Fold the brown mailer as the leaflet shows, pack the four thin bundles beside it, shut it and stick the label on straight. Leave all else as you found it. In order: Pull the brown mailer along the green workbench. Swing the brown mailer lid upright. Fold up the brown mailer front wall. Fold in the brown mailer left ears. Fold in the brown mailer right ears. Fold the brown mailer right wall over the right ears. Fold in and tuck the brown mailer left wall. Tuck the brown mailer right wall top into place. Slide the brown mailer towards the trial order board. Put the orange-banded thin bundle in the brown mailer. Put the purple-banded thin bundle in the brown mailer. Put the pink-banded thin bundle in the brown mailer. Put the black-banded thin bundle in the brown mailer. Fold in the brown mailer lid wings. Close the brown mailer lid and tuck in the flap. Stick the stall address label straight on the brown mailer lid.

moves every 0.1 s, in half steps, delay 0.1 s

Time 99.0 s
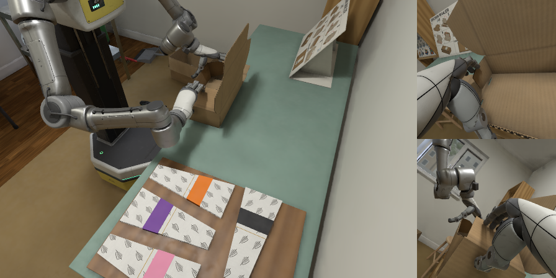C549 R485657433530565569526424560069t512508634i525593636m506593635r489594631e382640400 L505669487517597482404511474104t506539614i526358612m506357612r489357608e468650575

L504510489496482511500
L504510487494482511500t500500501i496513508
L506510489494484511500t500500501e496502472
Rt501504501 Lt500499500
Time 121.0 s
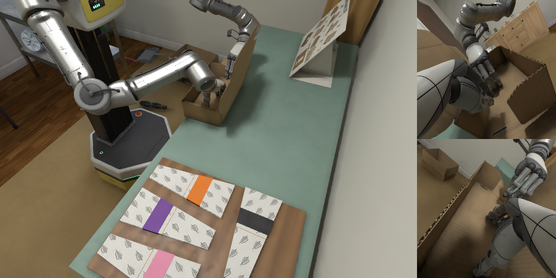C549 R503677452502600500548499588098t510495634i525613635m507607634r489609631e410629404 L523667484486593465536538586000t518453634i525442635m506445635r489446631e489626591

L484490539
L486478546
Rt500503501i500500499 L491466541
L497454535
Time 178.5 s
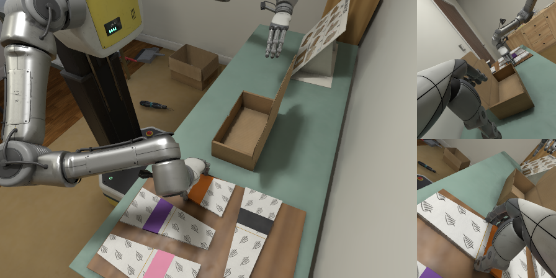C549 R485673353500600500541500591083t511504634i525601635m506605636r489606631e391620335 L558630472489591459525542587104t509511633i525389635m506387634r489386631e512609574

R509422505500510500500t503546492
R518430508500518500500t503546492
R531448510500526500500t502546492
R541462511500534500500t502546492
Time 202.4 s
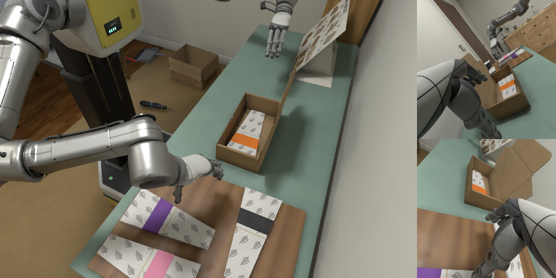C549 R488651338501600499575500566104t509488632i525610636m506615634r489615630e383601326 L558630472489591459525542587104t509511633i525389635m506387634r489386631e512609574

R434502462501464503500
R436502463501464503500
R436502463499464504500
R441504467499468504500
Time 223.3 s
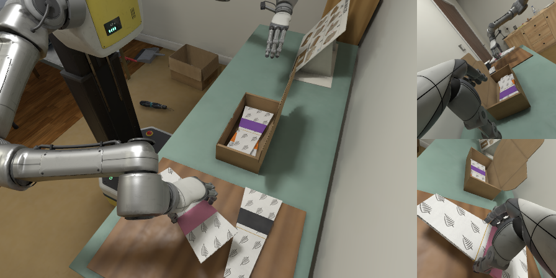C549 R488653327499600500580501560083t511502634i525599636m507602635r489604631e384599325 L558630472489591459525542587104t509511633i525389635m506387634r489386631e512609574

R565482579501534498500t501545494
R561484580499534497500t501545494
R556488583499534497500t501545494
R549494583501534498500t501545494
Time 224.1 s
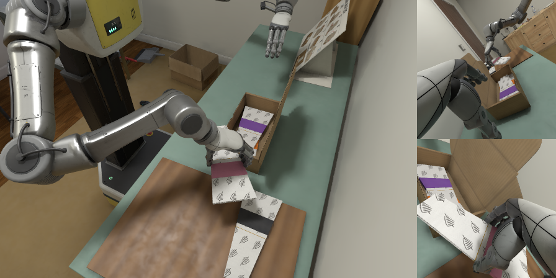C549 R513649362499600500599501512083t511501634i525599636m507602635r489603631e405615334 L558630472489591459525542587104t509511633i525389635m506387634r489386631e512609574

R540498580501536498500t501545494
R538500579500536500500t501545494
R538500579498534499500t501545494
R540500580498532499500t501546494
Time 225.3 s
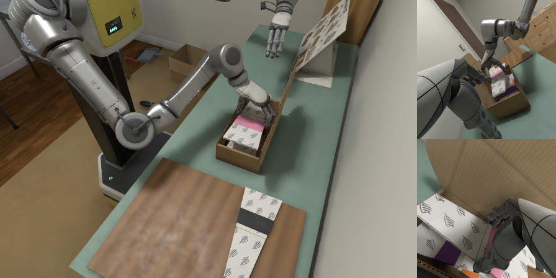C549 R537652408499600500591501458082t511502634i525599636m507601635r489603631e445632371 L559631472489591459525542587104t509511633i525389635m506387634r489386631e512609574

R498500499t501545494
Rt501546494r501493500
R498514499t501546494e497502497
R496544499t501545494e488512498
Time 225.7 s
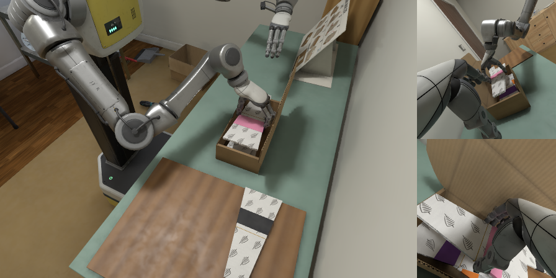C549 R537653408500600500591500459082t511502634i525599636m507601635r489604631e445632371 L558630472489591459525542587104t509511633i525389635m506387634r489386631e512609574

R496564499t500545494r500492501e482520505
R496570501t500545494e481522509
R496560501t500545494
R496542501t500545494
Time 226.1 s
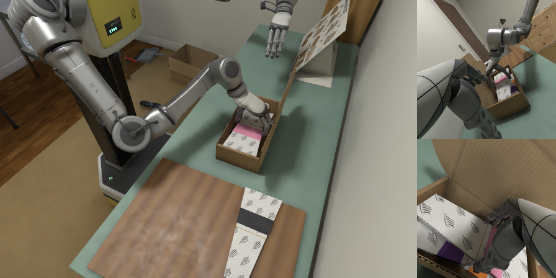C549 R537665408499600500591501459082t511502634i525599636m507601635r489604631e441635371 L558630472489591459525542587104t509511633i525389635m506387634r489386631e512609574

R496522501t500546494
Rt500545494
Rt500546494
Rt500545494
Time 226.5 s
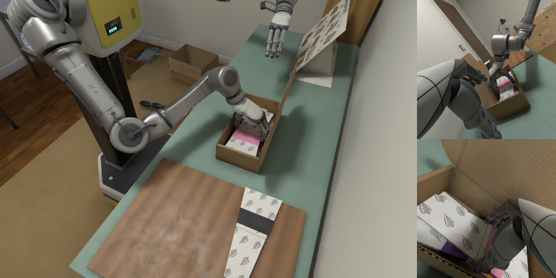C549 R537671408500600500591500459082t511502634i525599636m507601635r489604631e440638372 L558630472489591459525542587104t509511633i525389635m506387634r489386631e512609574

R498502499t500545494
Rt500546494
R497502497t500546494
Rt500546494
Rt500546494
Rt499523500i499487500m500492500r500496500
Rt500501500i500500501m500499500r500500501
Rt500499500i500501500m500501500r500501500
Rr500501500
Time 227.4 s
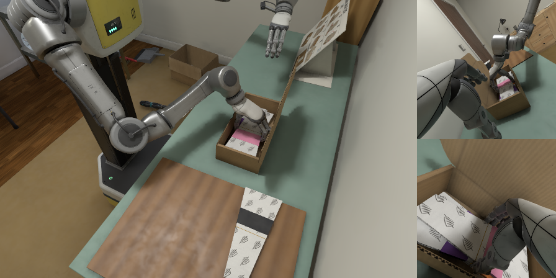C549 R537671408500600500591500459085t510499634i525600636m507602635r489604632e439638372 L558630472489591459525542587104t509511633i525389635m506387634r489386631e512609574

Rt500501500i500501500m500501500r500501500
Rt500500501m500501500r500501500
Rt499497500i500505500m500506500r500505500
R498498499t499495500i500506500r500504500
Rt499497499m500504500r500502500
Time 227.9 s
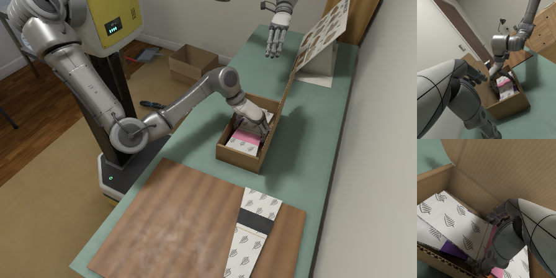C549 R537671408500600500591500459090t510497634i525603636m507605635r489607632e439638372 L558630472489591459525542587104t509511633i525389635m506387634r489386631e512609574

R498498499
hold
Rm499500500
R498478499
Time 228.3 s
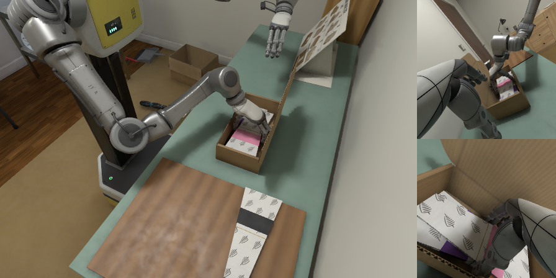C549 R537672408500600500591500459097t509494633i525608636m507609635r489609632e439638372 L558630472489591459525542587104t509511633i525389635m506387634r489386631e512609574

R498442499
R490422484
R475424454e496472459
R464438430t499497500i500503499m500503500r500503500e476474442
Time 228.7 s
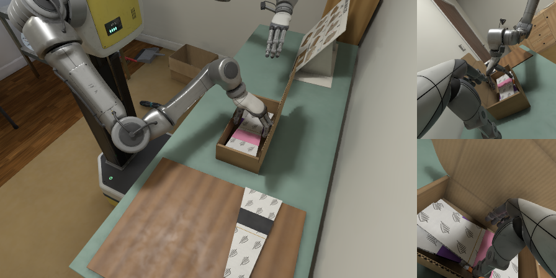C549 R537662407500600500591500459098t509494633i525608636m506609635r489609632e441635370 L559630472489591459525542587104t509511633i525389635m506387634r489386631e512609574

R458458415t499494499i500507498m500506499r500506499
R454476408t499494499
R452488405
R450492405
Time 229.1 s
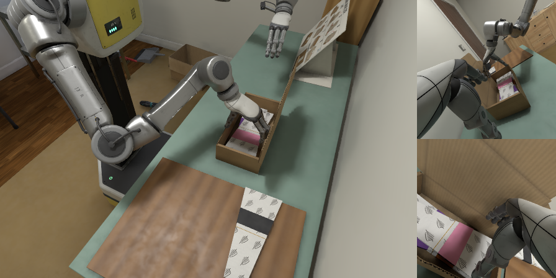C549 R528652389500600500591500459104t509489633i525613634m506614634r489614631e432631357 L558630472489591459525542587104t509511633i525389635m506387634r489386631e512609574

R449494404e430480444
R451496403r500501500e429476446
R453498403500500500500e431476453
R463498404
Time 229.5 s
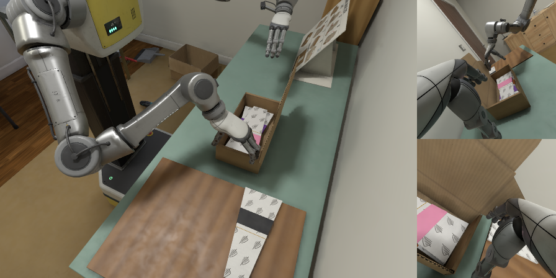C549 R517651368500600500591500459104t508488632i525614634m506614634r489615631e416628345 L558630472489591459525542587104t509511633i525389635m506387634r489386631e512609574

R477498407
R498498407
R524500411
R546500414
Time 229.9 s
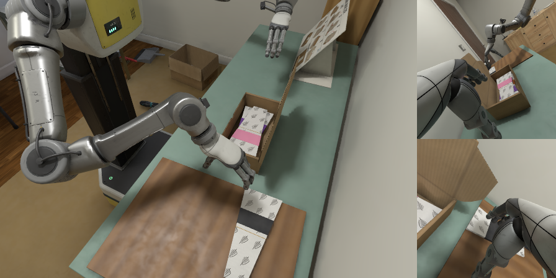C549 R513651348500600501591500459104t508487632i525614634m506614634r489616631e405622338 L558630472489591459525542587104t509511633i525389635m506387634r489386631e512609574

R556502415498500499500
R563500415
R563500415499500497500
R548498435
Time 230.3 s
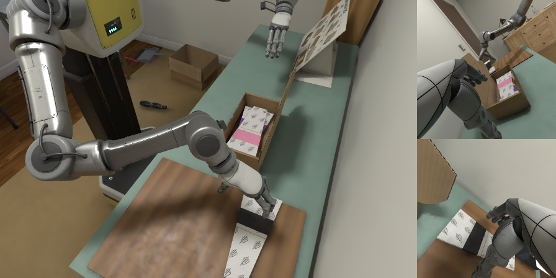C549 R525652328499600501591501459104t508487632i525614634m506614634r489616631e414616337 L558630472489591459525542587104t509511633i525389635m506387634r489386631e512609574

R522498471
hold
hold
hold
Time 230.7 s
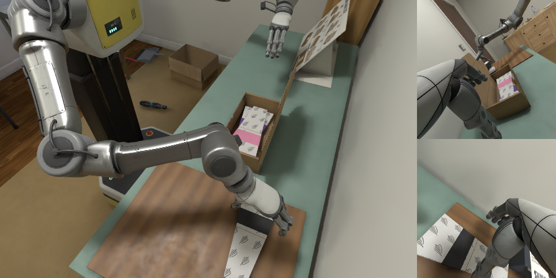C549 R531652319500600501591501459104t508487632i525614634m506614634r489616631e420614337 L558630472489591459525542587104t509511633i525389635m506387634r489386631e512609574

R497526501
R497552501
R497562503
R495560503
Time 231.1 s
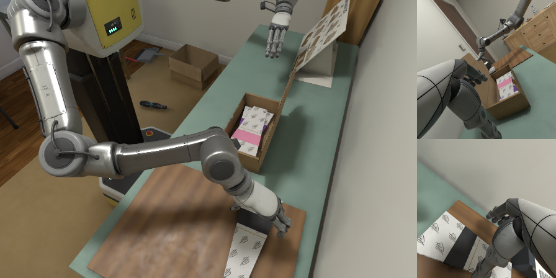C549 R531657320500600500591500459104t508487632i525614634m506614634r489616631e420616339 L558630472489591459525542587104t509511633i525389635m506387634r489386631e512609574

R496554501
R496548501
R497544501e505512510
R497540501
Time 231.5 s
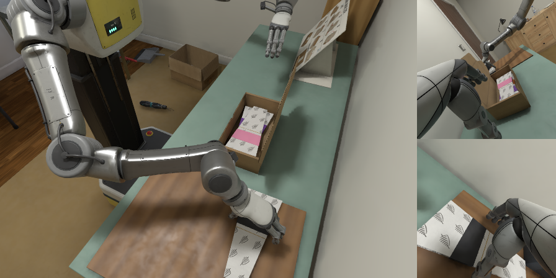C549 R530670320500600500591500459104t508487632i525614634m506614634r489616631e419622342 L558630472489591459525542587104t509511633i525389635m506387634r489386631e512609574

R498524499
hold
R497502501
Rt500503501i500498501m501500501r500497501
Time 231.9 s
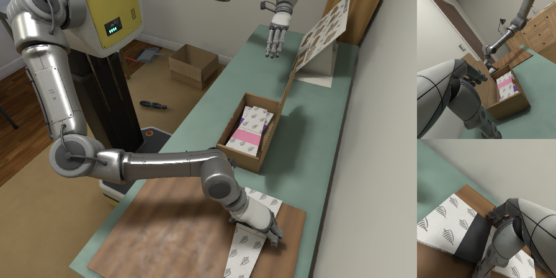C549 R531675320500600500591500459104t508487632i525614634m506614634r489616631e419623343 L558630472489591459525542587104t509511633i525389635m506387634r489386631e512609574

Rt501507501i500494501m501496501r500493501
Rt501510501i500491501m501492501r500490501
Rt502510501i500490501m500489501r500489500
Rt501507500i500490500r500489500
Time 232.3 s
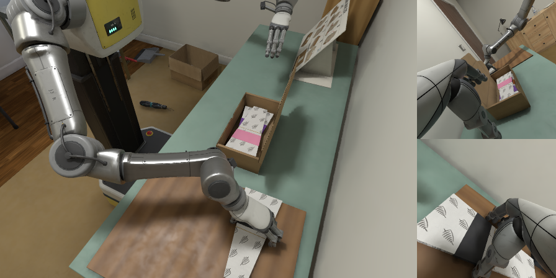C549 R531675320501600500591499459103t509493633i525610635m506614634r489611631e419623343 L558630472489591459525542587104t509511633i525389635m506387634r489386631e512609574

Rt501508500i500490500m500490501r500490500
R496502501t500500501i500501500m500489501r500490500
Rt500501500m500487500r500501500
Rm500487500
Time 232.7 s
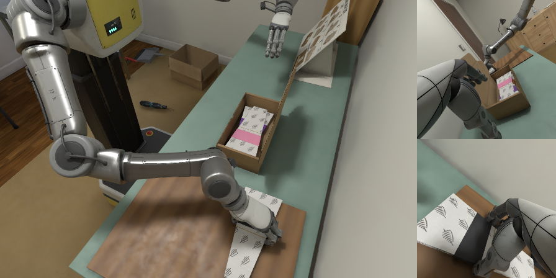C549 R531675320501600499591499459090t510497633i526602635m506605635r489598631e419623343 L558630472489591459525542587104t509511633i525389635m506387634r489386631e512609574

Rt500501500m500488500
Rt500510502i499494501m500498501r500499500
Rt501529501i499484501m500494500r500497500
Rt503547497i498476500m500489499r500495500
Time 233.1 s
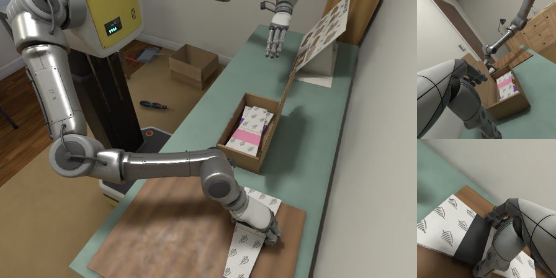C549 R531675320501600499591499459089t510495633i525603636m506598635r489599632e419623343 L558630472489591459525542587104t509511633i525389635m506387634r489386631e512609574

Rt503549495i499475500m500486499r500494500
Rt503548495i499474500m500484499r500493500
Rt503547495
Rt503547494i498474499
Rt503548494
Rt502547494m499484499
Rt502547495
Rt502547495
Rt502548495
Rt502548495
R496500499t502548495
R498488499t502548495
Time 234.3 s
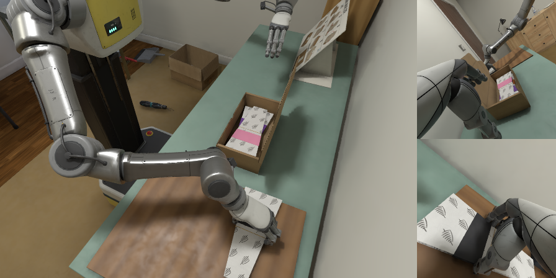C549 R531675320501600499591499459085t510499634i525601636m506599635r489598631e419623343 L558630472489591459525542587104t509511633i525389635m506387634r489386631e512609574

R493470502t502548495
R478444510t502548495
R458428520t502548495
R442432530t502548495
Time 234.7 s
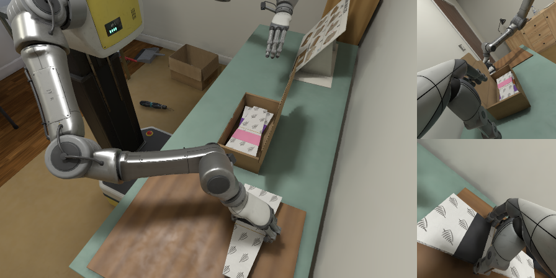C549 R529669321500600500591500459085t510499634i525601636m506599635r489598631e417622341 L559631472489591459525542587104t509511633i525389635m506387634r489386631e512609574

R434442538t502548495
R432454548t501548495
R438462558t501548495
R452468573t501548495
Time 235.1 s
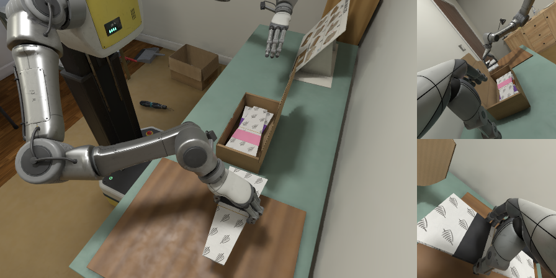C549 R516656329501600499591499459085t510499634i525601636m506599635r489598631e404620336 L558630472489591459525542587104t509511633i525389635m506387634r489386631e512609574

R467472584t501548495
R487478593t501548495i499474500e520510510
R503484595t501548495
R519488594t501548495
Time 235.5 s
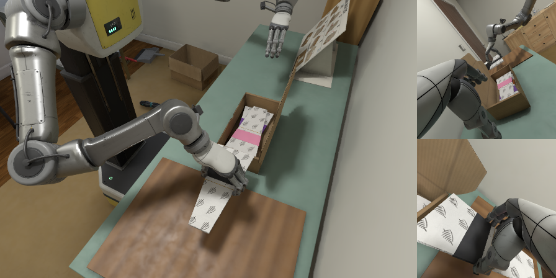C549 R509651347501600499591499459085t510499634i525601636m506599635r489598631e401622337 L558630472489591459525542587104t509511633i525389635m506387634r489386631e512609574

R531492594t501547495
R540496592t501547495
R542498591t501547495
R544498592t501547495
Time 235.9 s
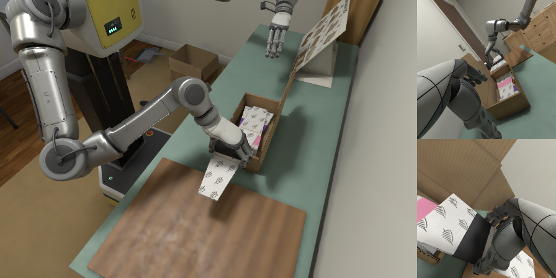C549 R515649367500600500591500459085t510499634i525601636m506599635r489598631e414627344 L558630472489591459525542587104t509511633i525389635m506387634r489386631e512609574

R544498592t500547495e577508548
R543498589t500547495e575504549
R543500589t500547495e570504556
R543504589t500547495e567504559
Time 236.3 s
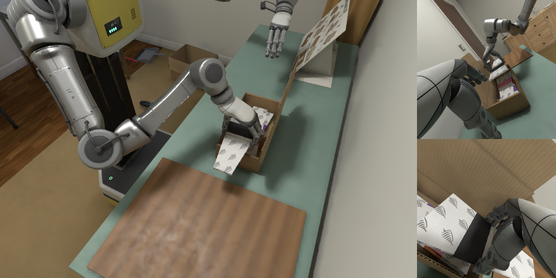C549 R526649387500600500591500459085t510499634i525601636m506599635r489598631e430630355 L558630472489591459525542587104t509511633i525389635m506387634r489386631e512609574

R544508587t500547495e564504562
R544510587t500547494e561502565
R542510580t500547494e554498561
R524506550t500547495e532498537
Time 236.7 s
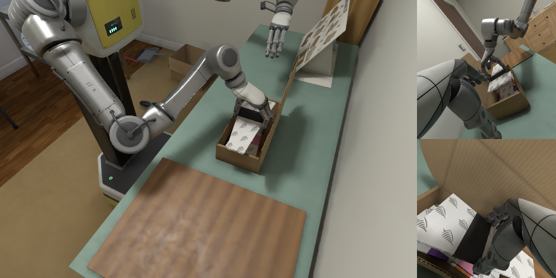C549 R536651407499600500591501459085t510499634i525601636m506599635r489598631e445630368 L558630472489591459525542587104t509511633i525389635m506387634r489386631e512609574

Rt500547495e511498512
Rt500547495
R495498496t500547494
Rt500547494
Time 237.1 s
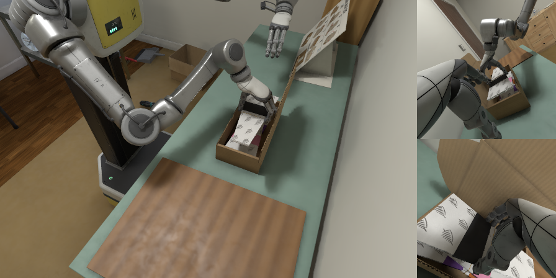C549 R540652413500600500591500459085t510499634i525601636m506599635r489598631e449630373 L558630472489591459525542587104t509511633i525389635m506387634r489386631e512609574

Rt499547494
R498512499500502500500t499547494
R498536499t499547495
R499554497t499547495
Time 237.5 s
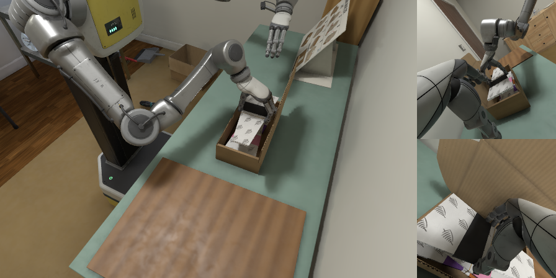C549 R540654413500600500591500459085t510499634i525601636m506599635r489598631e448631373 L558630472489591459525542587104t509511633i525389635m506387634r489386631e512609574

R499558497t499547495
R496552499501502498500t499547494
R496536499t499547494
R496520499t499547494
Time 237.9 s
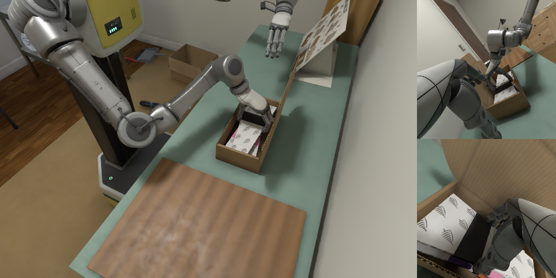C549 R540666413500600500591500458085t510499634i525601636m506599635r489598631e445635375 L558630472489591459525542587104t509511633i525389635m506387634r489386631e512609574

Rt499547494
Rt499547495
R498500499t499547495
Rt499547494
Rt498524500i500487501m500492500r500497500
Rt500501500i500500501m500499500r500500501
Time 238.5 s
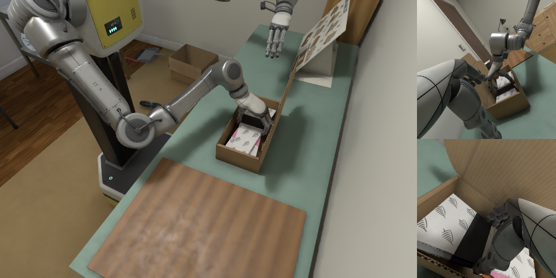C549 R540668413500600500591500458085t510499634i525601636m506599635r489598631e444636375 L558630472489591459525542587104t509511633i525389635m506387634r489386631e512609574

Rt500499500i500501500m500501500r500501500
Rr500501500
Rt500501500i500501499m500501500
Rt500500501i500501500m500501500r500502500
Rt499497500i500505500m500505500r500505500
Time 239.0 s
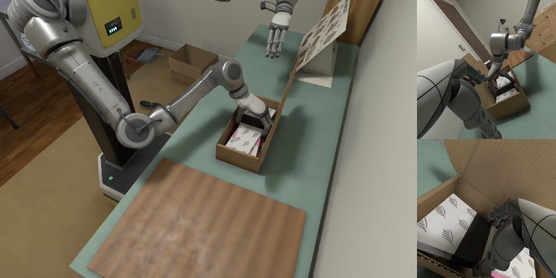C549 R540669413500600500591500458090t510496633i525603635m507601635r489599632e444636375 L558630472489591459525542587104t509511633i525389635m506387634r489386631e512609574

Rt499496500i500505500m500507500r500509500
Rt500498500
Ri499500500
Rt500502500i500499500
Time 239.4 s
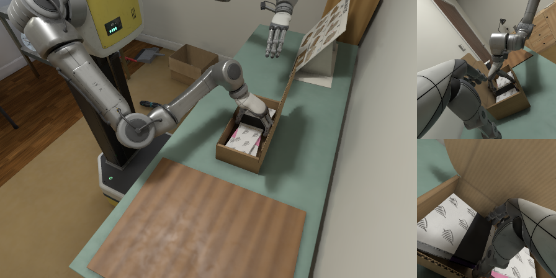C549 R540669413500600500591500458099t509493634i525608636m507608635r489608632e444636375 L558630472489591459525542587104t509511633i525389635m506387634r489386631e512609574

hold
R496484499e510488495
R496458499
R490438484500496500500
R473430460500488500500
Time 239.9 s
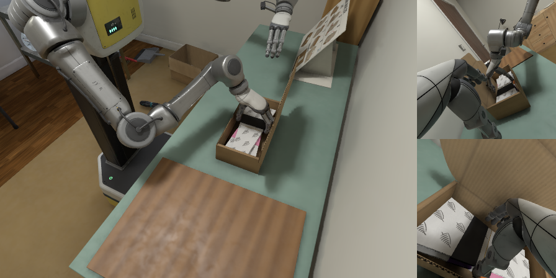C549 R540663413500600500591500458097t509495634i525607636m507608635r489608632e445635374 L558630472489591459525542587104t509511633i525389635m506387634r489386631e512609574

R464432442501482496500t499497500i500503500m500502500r500503500 L506490487493504502500t500502499i500496498m500498500r500498499
R463438438502478492500t499494499i500507499m500506500r500506499 L524478465478508503500t500504498i500494497m500496499r500496498
R468448442504474489500t499492497i500508497m500508498r500509497 L537470451469512505500i500494497
R473458445504472487500e440478431 L541470450467514504500i500493497
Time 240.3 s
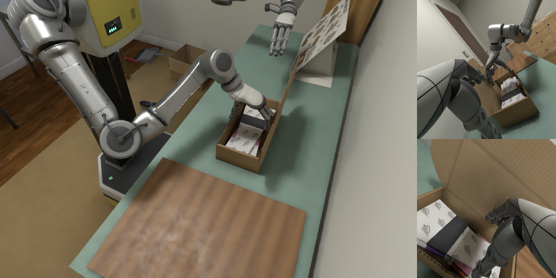C549 R533649401505600501596495472104t509490633i525613635m507612635r489613631e438630362 L562627467485585450527552581104t508513631i525389635m506384634r489384629e514611569

R475464446505470483500e433478433 L543470451467514504500
R475466446508468482500i500505497r500501500 L541470450467512504500
R475466448509468480500 L530476459475510505500
R475468448509470480500 L510488480
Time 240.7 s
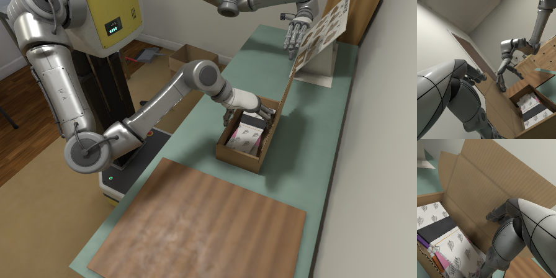C549 R529641390517598507598483494104t508486631i525613635m507617633r489618629e424626347 L571621456476570433532571562104t508515631i524387635m506383634r489383629e521615551

R476470448509470480500 L499496496498500499500
R476468448507468479500
R477470447509468480500
R481470448509470480500
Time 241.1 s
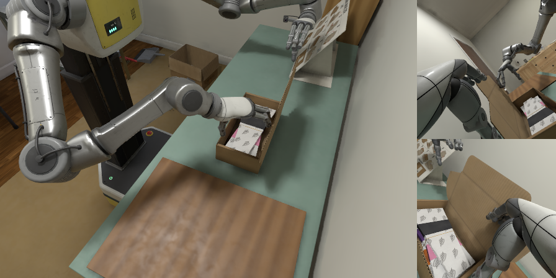C549 R524634379529594517593468517104t508486631i525613635m507617633r489618629e408619337 L572620454475568431533573560104t508515631i524387635m506383634r489383629e523615546

R485472449509470480500
R488476452509468480500
R493478456507468479500
R500482460506470481500
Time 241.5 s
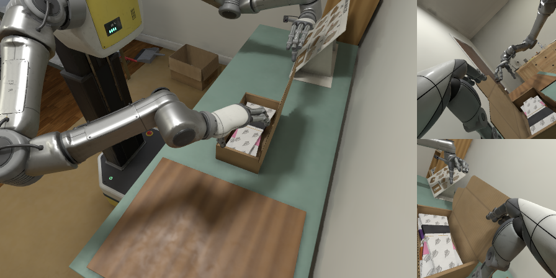C549 R521628369537588530581453536104t508486631i525613635m507617633r489618629e397604328 L572620454475568431533573560104t508515631i524387635m506383634r489383629e523615546

R505484466506470481500
R505484470506468481500
R505486470506466481500
R507486471508466482500
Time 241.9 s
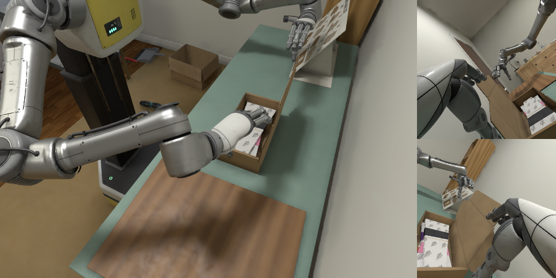C549 R523625362542580542563441551104t508486631i525613635m507617633r489618629e399604328 L572620454475568431533573560104t508515631i524387635m506383634r489383629e523615546

R509488471507466483500
R509488471505466483500
R509488471504468482500
R509488471505468483500
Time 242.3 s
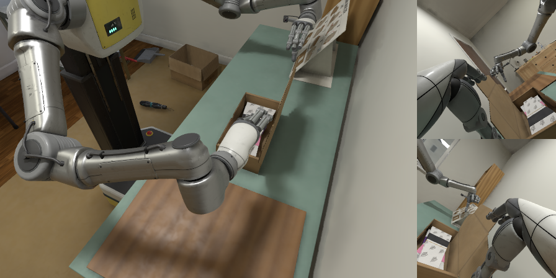C549 R525622356541572556539431561104t508486631i525613634m507617633r489618629e412610333 L572620454475568431533573560104t508515631i524387635m506383634r489383629e523615546

R504490480504474487500
R500496494502486494500
hold
R497498501
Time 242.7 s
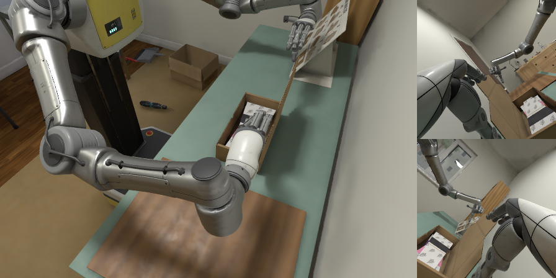C549 R526620352537567564523427564104t508486631i525613634m507617633r489618629e424608336 L572620454475568431533573560104t508515631i524387635m506383634r489383629e523615546

hold
hold
Li500496498m500502500
Lt500499501i498497499m499519499r499509502
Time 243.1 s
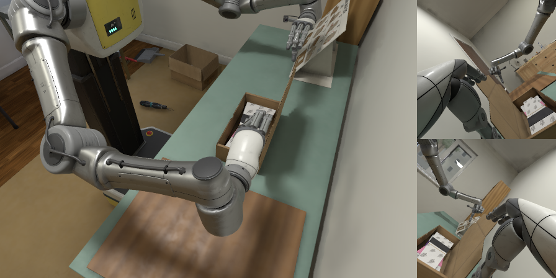C549 R526620352537568564524427564104t508486631i525613634m507617633r489618629e425608336 L572620454475568431533573560104t508515631i524387634m506383634r489383629e523615546

Lt500497501i495499499m499551485r498543497
Lt500496502i493501500m500563461r499565473
Li494502500m501545453r501560448
Lt500498501m502519464r503531452
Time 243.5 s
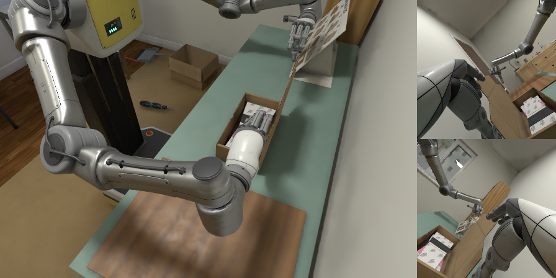C549 R526620352537568564524427564104t508486631i525613634m507617633r489618629e425608336 L572620454475568431533573560081t508512632i518386634m505443607r487440614e523615546

hold
Lm500502494
Lr500500494
Ri500504498m500499500 Lr500499495
